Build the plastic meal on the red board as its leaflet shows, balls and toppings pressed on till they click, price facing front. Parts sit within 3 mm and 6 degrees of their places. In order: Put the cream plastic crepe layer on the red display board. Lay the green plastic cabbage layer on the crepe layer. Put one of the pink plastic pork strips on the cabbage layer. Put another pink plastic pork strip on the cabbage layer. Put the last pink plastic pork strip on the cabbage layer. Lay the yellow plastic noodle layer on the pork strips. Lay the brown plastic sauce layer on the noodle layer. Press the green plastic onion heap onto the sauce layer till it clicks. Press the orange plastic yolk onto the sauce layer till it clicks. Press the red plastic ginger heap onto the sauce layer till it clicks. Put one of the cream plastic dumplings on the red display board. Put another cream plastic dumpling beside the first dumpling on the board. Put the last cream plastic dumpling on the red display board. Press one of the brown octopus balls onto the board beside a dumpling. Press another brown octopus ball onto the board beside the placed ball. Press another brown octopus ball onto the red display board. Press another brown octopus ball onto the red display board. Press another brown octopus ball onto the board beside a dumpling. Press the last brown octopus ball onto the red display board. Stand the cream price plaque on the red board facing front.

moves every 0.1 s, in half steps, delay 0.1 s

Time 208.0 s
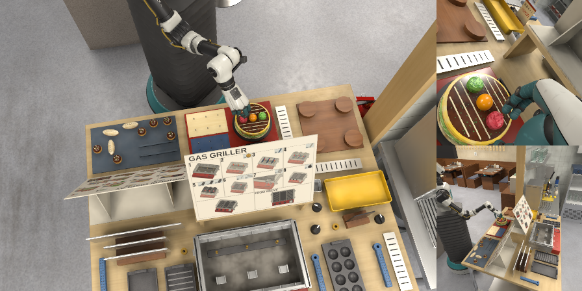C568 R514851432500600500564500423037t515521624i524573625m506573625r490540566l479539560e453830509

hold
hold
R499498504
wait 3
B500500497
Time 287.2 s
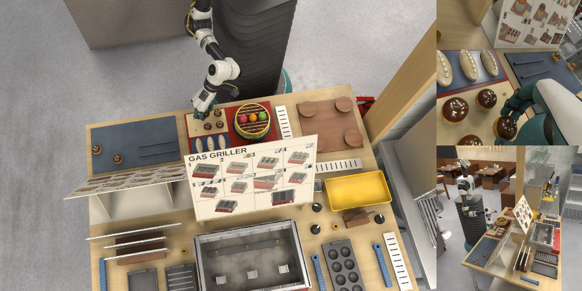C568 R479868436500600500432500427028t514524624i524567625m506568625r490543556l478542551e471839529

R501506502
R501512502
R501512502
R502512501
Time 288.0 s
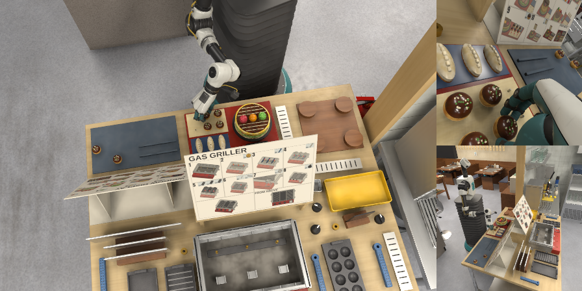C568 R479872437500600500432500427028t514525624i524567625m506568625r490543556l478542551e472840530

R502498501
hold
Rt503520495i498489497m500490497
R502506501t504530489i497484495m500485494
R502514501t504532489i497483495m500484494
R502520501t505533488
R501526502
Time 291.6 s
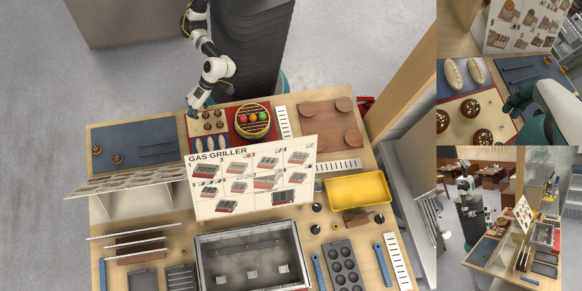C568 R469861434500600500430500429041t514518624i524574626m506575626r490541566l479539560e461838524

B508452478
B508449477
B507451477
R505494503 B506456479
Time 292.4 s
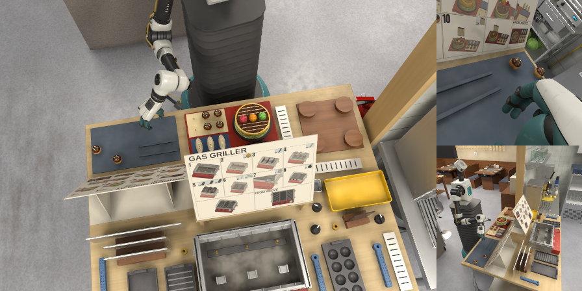C568 R425862423500600500422500437041t514518624i524574626m506575626r490541566l479539560e429839514

hold
hold
hold
hold
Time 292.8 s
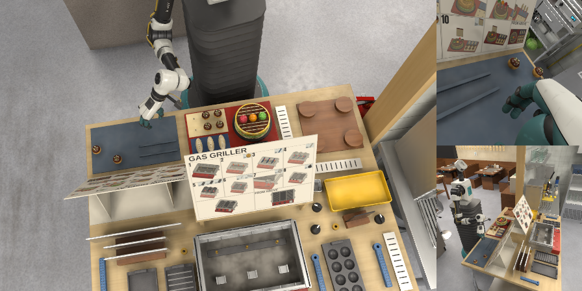C568 R426861424500600500422500437041t514518624i524574626m506575626r490541566l479539560e429839514

hold
hold
hold
hold
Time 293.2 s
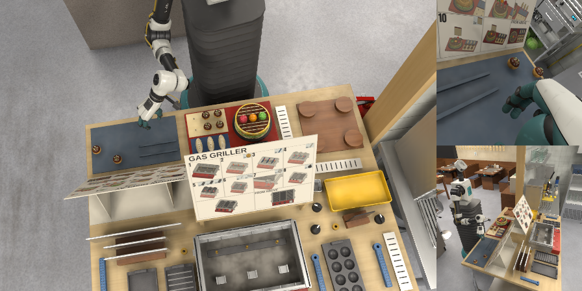C568 R425862424500600500422500437041t514518624i524574626m506575626r490541566l479539560e429838514

hold
R481498485500492500500i500501500m500501500
R459500466500484500500
R441500451500478500500
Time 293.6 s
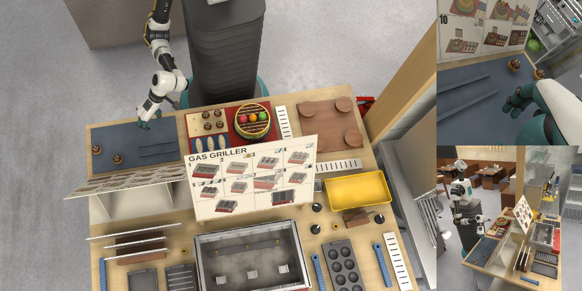C568 R422862421500600500426500433042t514518624i524575626m506575626r490541566l479539560e423836513

R432500443500474500500
R427498439500470500500
R427498439498470499500
R427498439498470499500
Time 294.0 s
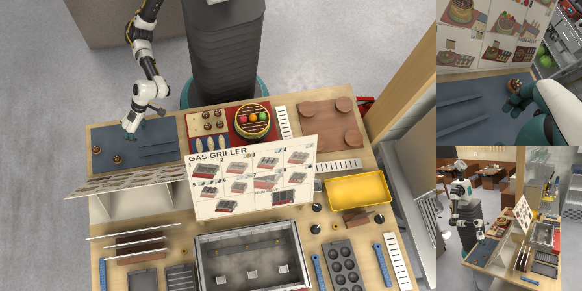C568 R407863408500600501441501420042t514518624i524575626m506576626r490541566l479539560e408826507

R427498439498470499500
R426496437498470501500
R429498440498472501500
R444498452498478501500
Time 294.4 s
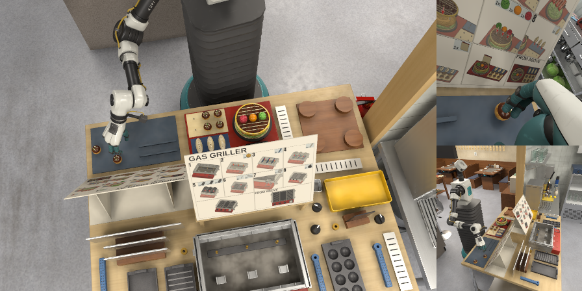C568 R392863396500600501458501409042t514518624i524575626m506576626r490541566l479539560e403818499

R461498467498484499500
R479496484498490499500
hold
hold
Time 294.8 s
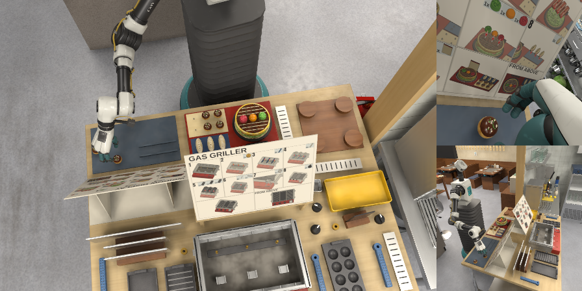C568 R386863391500600500466500406042t514518624i524575626m506576626r490541566l479539560e403815495

hold
R504498501
R505512495
R507536488
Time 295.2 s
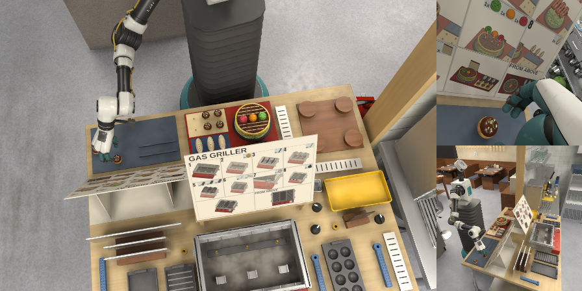C568 R387864391500600500466500406042t514518624i524575626m506576626r490541566l479539560e404816494

R510550486499500502500
R509546490
R505534497
R502522501
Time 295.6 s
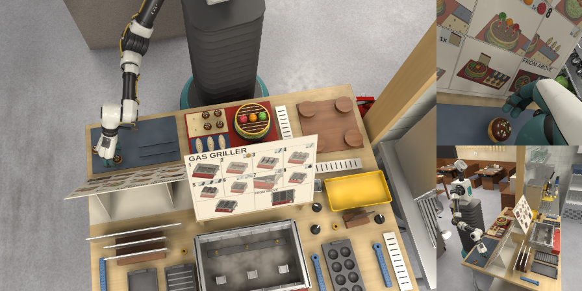C568 R388874388500600500466500406042t514518624i524575626m506576626r490541566l479539560e411820491

R501512502
hold
hold
R501496502
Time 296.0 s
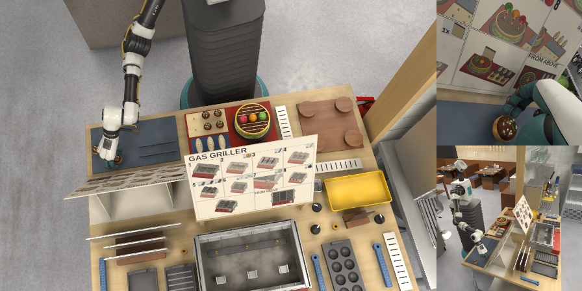C568 R388876388500600500466500406042t514518624i524575626m506576626r490541566l479539560e412820490

Rt501505501i500494500m500494500
hold
Rt501505500i500494500m500494500
Rt500506500i500494500m500494500
Rt500501500i500494500m500494500
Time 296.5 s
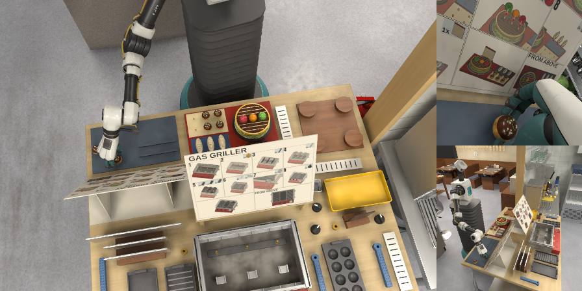C568 R388876388500600500466500406031t515523625i524569626m506569626r490541566l479539560e412820491

Rt500505499i500497499m500498499
Rt501513496i499496498m500496497r500500498l500500498
Rt502521495i499494498m500494497r500500497
R501490502t502519495i499492498m500493497r500500497l501500497
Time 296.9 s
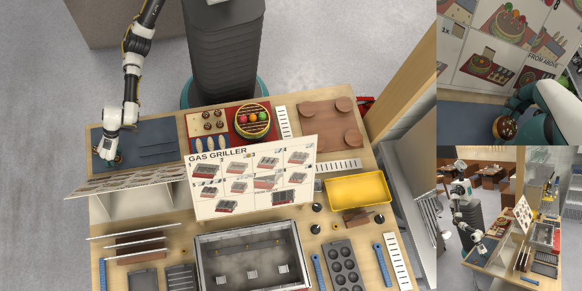C568 R388876388500600500466500406029t515524624i524568625m506568625r490541564l479539558e412820491

R503478503i499491497m500491497r500500497
R501454502i498490497r500500497l501500498
R501428502r500500497l500500498
R502428501r500500497l500500498
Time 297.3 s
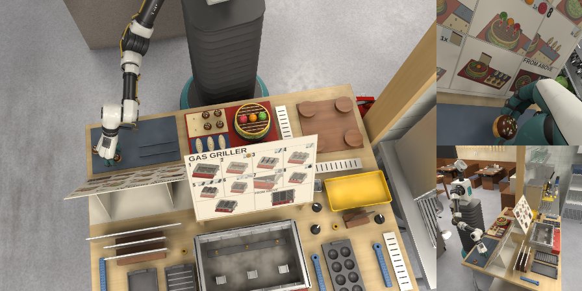C568 R388868388500600500466499406028t515525624i524568625m506568625r490540561l479539555e408818492

R501456502
Ri499491498r500501497l500501498
hold
hold
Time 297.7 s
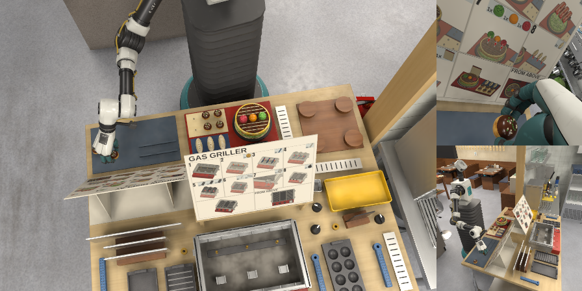C568 R388863388500600500466500406028t515525624i524568625m506568625r490541557l479540553e406817492

Rr500501499l500501499
hold
R501494502
Rr500501499l500501499
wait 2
R526498511502492501500
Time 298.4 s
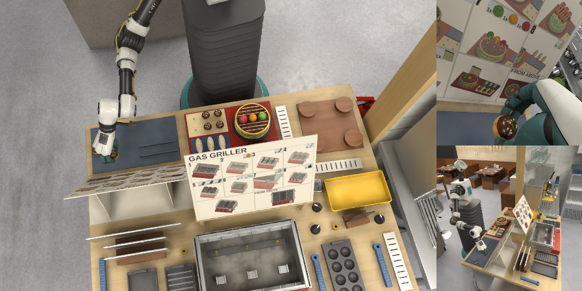C568 R388863388500600500466500406028t515525624i524568625m506568625r490543556l478542551e406817492

R554500523502482501500
R580502534500472500500
R593502539500466500500
R599502541501464498500
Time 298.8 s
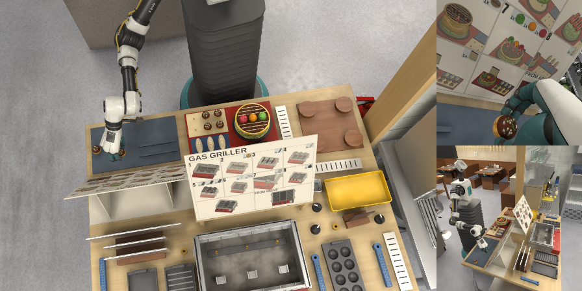C568 R399864393499600500479500402028t515525624i524568625m506568625r490543556l478542551e404819499

R599502541501462498500
R599502539501462498500
R601502539501462498500
R599502539501464498500
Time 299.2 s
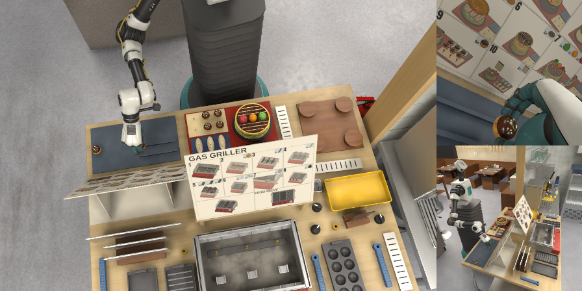C568 R419865401500600500505500400028t515525624i524568625m506568625r490543556l478542551e406824505

R599504541500464500500
R599504539500464500500
R601504539502464499500
R601504539502462499500
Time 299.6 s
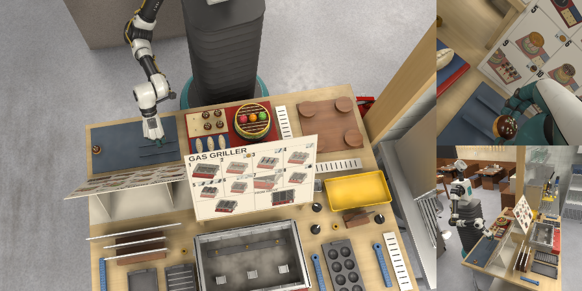C568 R439866409499600500530500405028t515525624i524568625m506568625r490543556l478542551e415831509

R599502539500462500500
R599502539500464500500
R597502538501466498500
R579500531501472498500
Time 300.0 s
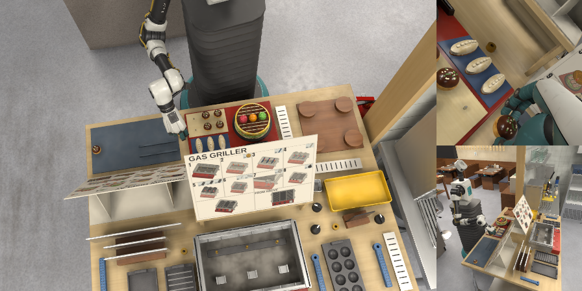C568 R459867417499600500553500415028t515525624i524568625m506568625r490543556l478542551e429838512

R556500523500478500500
R528500512
hold
R502498501502500499500
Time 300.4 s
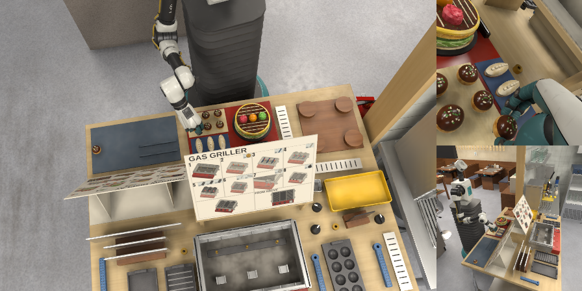C568 R468868421499600500564500423028t515525624i524568625m506568625r490543556l478542551e436840513

hold
hold
R501502502
R501508502
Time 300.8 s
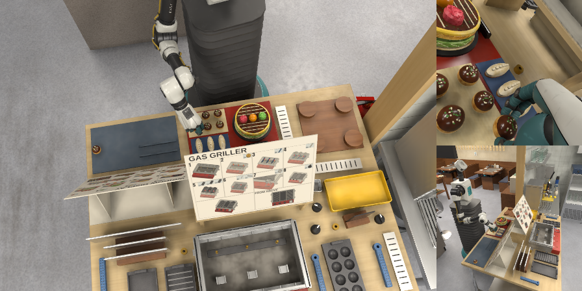C568 R468868421500600501564501423028t515525624i524568625m506568625r490543556l478542551e436840513

R501510502
R501508502
R501508502
R502508501
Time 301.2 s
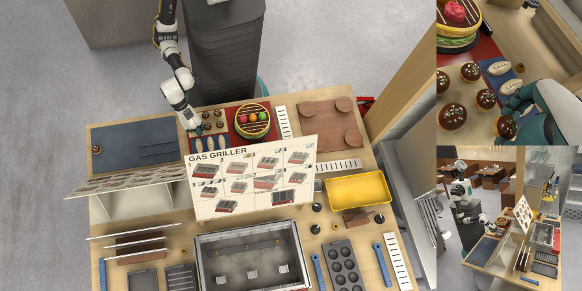C568 R468870421500600501564501423028t515525624i524568625m506568625r490543556l478542551e436840514

R502508501
R501508502
hold
hold
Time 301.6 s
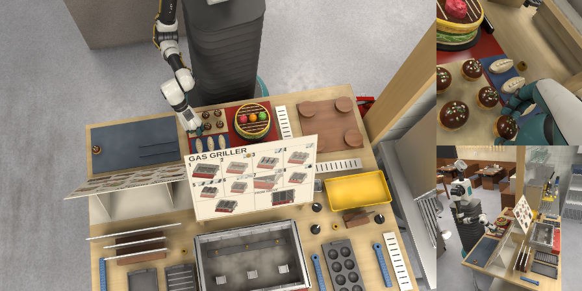C568 R468872421500600501564501423028t515525624i524568625m506568625r490543556l478542551e436841514

hold
R502506501t502526491i498486496m500487495
R502512501t503533488i498483495m499484494
R501518502i498483495
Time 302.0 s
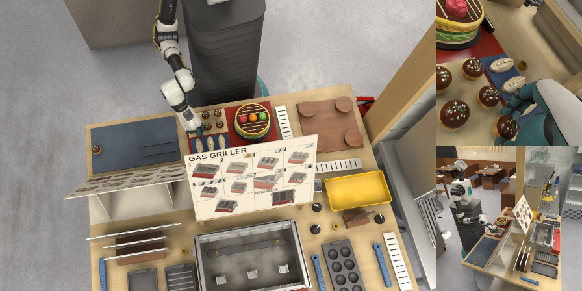C568 R468873421500600501564500423028t515525624i524567625m506567625r490543556l478542551e437841514

R501524502t504534487
R501526502
R501520502502500501500
R501506502
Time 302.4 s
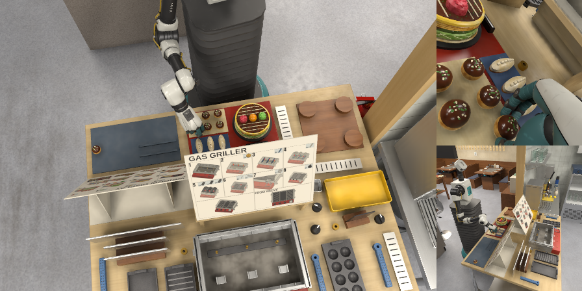C568 R468873421500600499564499423027t514525624i524567625m505567625r490543556l478542551e437841514

R501494502
R501492502
R501492502
hold
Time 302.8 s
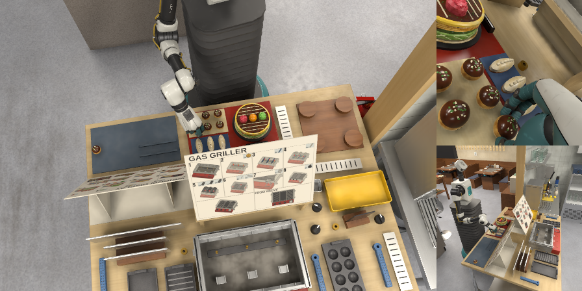C568 R468873421500600501564501423027t515526624i524567625m505568625r490543556l478542551e436841514

hold
Rt502517496i499491498m500491497
Rt500499500i500499500m500499500
Rt500498500i500502500m500502500
Rt500496500i500504500m500504500
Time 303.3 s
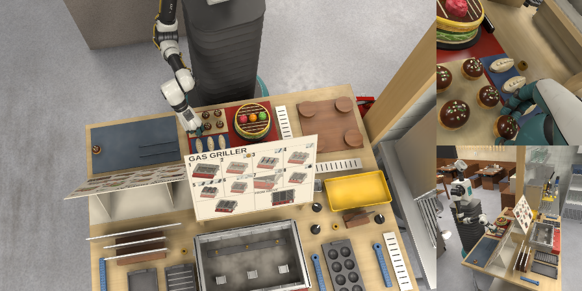C568 R468873421500600501564500423030t514524624i524569626m505569626r490543556l478542551e436841514

Rt500494499i500507499m500507499r500499502l500499501
Rt501495500r500497503l501498505
R502498501t501498500i499502500m501502500r500498506l500499503
Rr500499504l501498503
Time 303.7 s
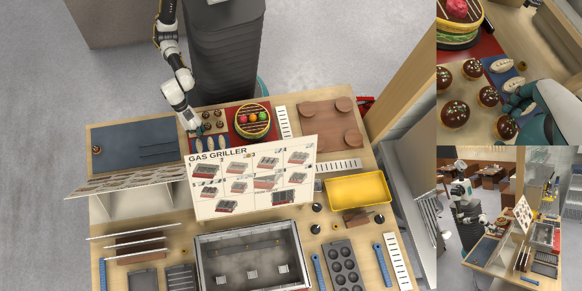C568 R468872422500600501564500423042t515518624i524575625m505576625r490540559l478540554e436841514

R502492501l501498503
R502480501r500500502
R502462501r500500502
R502442501r500500502l500500502
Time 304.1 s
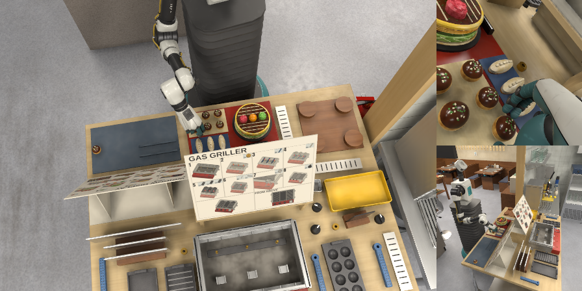C568 R468870421500600500564500423041t515519624i523575625m506575625r490540563l479538557e436840514

R502444501r500500502
R502466501r500500502
Rl500501501
hold
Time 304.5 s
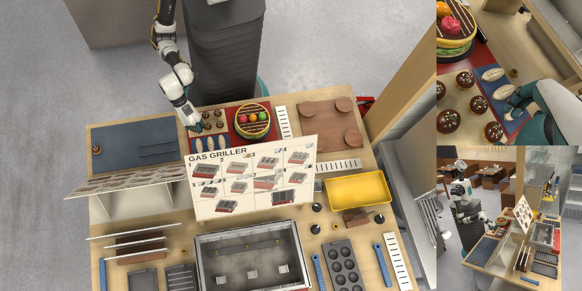C568 R468862421500600500564500423041t515519624i523575625m506575625r490540565l479538559e434840511

hold
R501498502
R498498501500502500500i500501500m500501500
R472498497500510500500
R444498491500518500500
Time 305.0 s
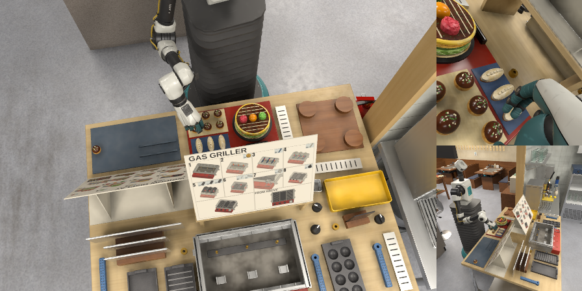C568 R466862421500600501562500421042t515519624i523575625m506576625r490540566l479539560e432839511

R415498486500528500500
R397500483500534500500
R389498481499536502500
R389498481499536502500
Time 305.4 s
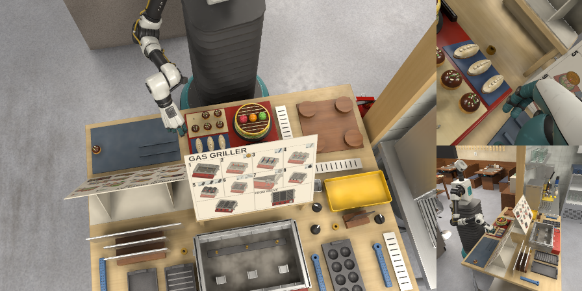C568 R446862418500600501543501410042t515519624i523575625m506576625r490540566l479539560e411829513

R393498482498536499500
R391498481498536499500
R391498481499536502500
R391498481499536502500
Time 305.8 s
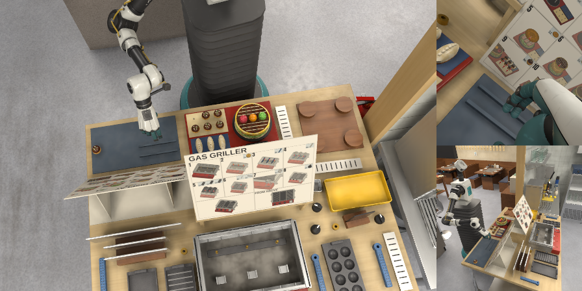C568 R424862413500600501519500402042t515519624i523575625m506576625r490540566l479539560e393814514

R391498481499538502500
R389498481500538500500
R389500481500538500500
R389500481499536502500
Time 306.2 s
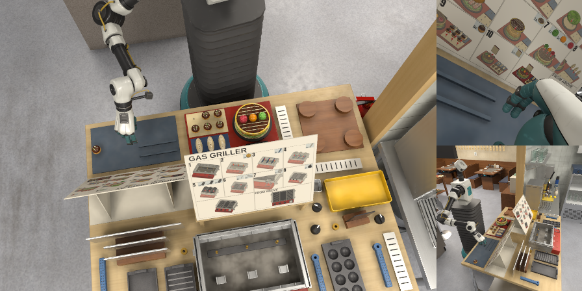C568 R401863409501600501493501400042t515519624i523575625m506576625r490540566l479539560e385802512

R391498481499536502500
R392496479499536502500
R391498481499536502500
R395500482499536502500
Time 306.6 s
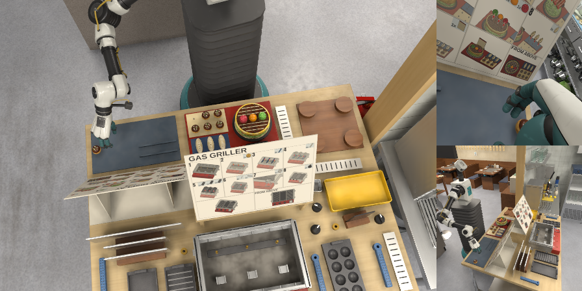C568 R378863405500600500468500405042t515519624i523575625m506576625r490540566l479539560e385800508

R414498488499530502500
R442498491499520502500
R472498497499510502500
hold
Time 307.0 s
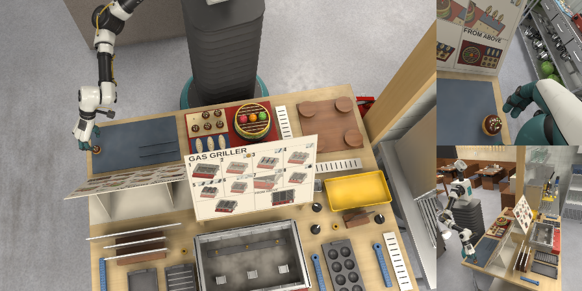C568 R365863402500600500454500411042t515519624i523575625m506576625r490540566l479539560e388803504

R501496502
hold
hold
R501522490
R499544479
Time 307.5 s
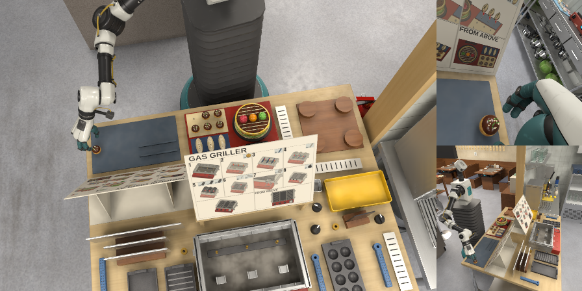C568 R364865402500600500454500411042t515519624i523575625m506576625r490540566l479539560e390805503

R505552481
R505542491
R504530499
R501518502
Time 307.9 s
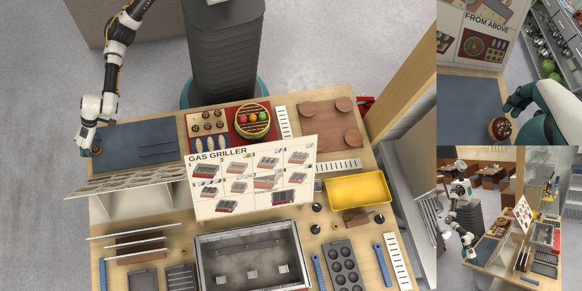C568 R364874399500600500454500411042t515519624i523575625m506576625r490540566l479539560e398813498

R501506502
hold
hold
Rt500504500i500495500m500495500
hold
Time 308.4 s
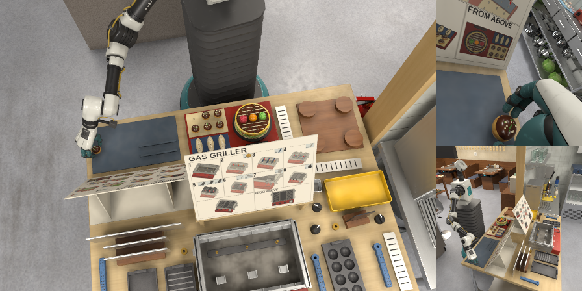C568 R364876399500600500454500411040t515519624i523574625m506575625r490540566l479539560e399813498

Rt500504500i500495500m500495500
Rt500503500i500495500m500495500
Rt500503500i500495500m500495500
Rt500499500i500499500m500494500
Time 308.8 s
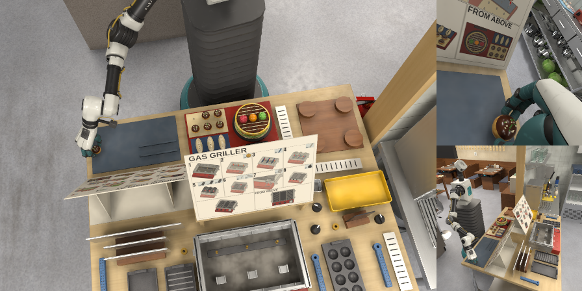C568 R364876399500600500454500411031t515522624i524569626m506568626r490540566l479539560e399813498

Rt500504499i500498499m500498499
Rt501511498i499495499m500497498r500501498l500500498
R501494502t501514498i499494499m500497498r500500497l501500497
R501484502m500495498
